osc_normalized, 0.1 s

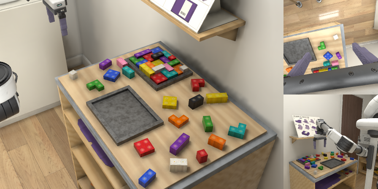R 555 273 298, 0 0 -100, 0 100 0, 110. Base. Camera 177 -865 953, 42 63 -65, 83 -56 0

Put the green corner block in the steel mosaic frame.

[0.000, 0.000, 0.000, 0.000, 0.000, 0.000, -1.00, 0.058, -0.098, -0.006]
